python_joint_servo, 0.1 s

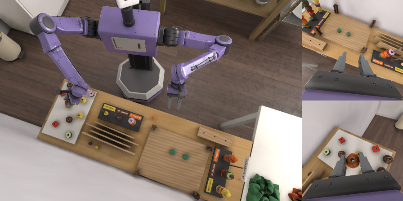R joints 152 27 22 117 -63 -83 -32, 509 -331 154, 30 -60 -74, -89 -45 0, 40. L joints 152 85 53 135 52 92 23, 473 301 249, 67 0 -74, 0 -100 0, 39. Torso joints 699. Base. Camera 701 207 1303, -23 -3 -97, -12 99 0
right.servo_j([2.657, 0.464, 0.382, 2.037, -1.106, -1.450, -0.553])
right.gripper.move(0.040)
left.servo_j([2.657, 1.482, 0.930, 2.350, 0.907, 1.603, 0.404])
left.gripper.move(0.039)
torso.move(0.699)
base.move(0.000, 0.000, 0.000)

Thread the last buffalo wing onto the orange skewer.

right.servo_j([2.673, 0.410, 0.535, 2.019, -1.047, -1.467, -0.659])
right.gripper.move(0.035)
